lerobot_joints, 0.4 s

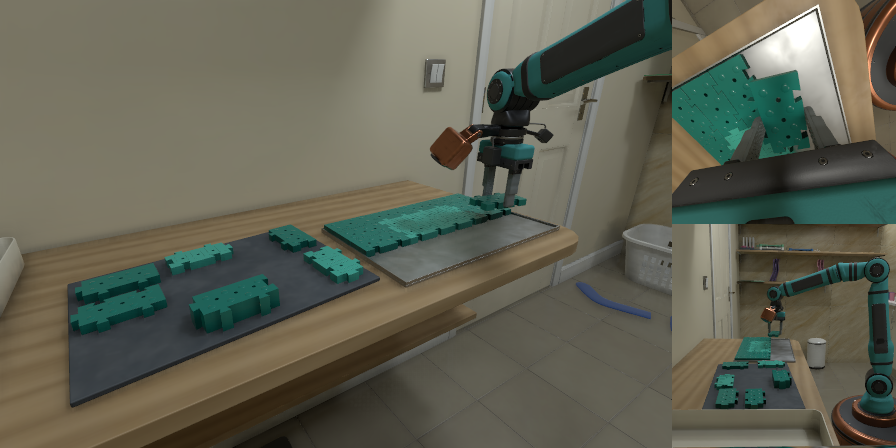R joints 22 1 107 1 71 -98, 614 -225 73, 1 1 -100, -97 26 0, 55. Camera 177 508 316, 77 -52 -36, -57 -82 -2
{"j1.pos": 22.4, "j2.pos": 1.5, "j3.pos": 107.4, "j4.pos": 0.7, "j5.pos": 70.8, "j6.pos": -97.8, "grip.pos": 50}

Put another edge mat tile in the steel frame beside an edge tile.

{"j1.pos": 26.2, "j2.pos": 3.1, "j3.pos": 108.0, "j4.pos": 0.2, "j5.pos": 68.7, "j6.pos": -112.8, "grip.pos": 42}
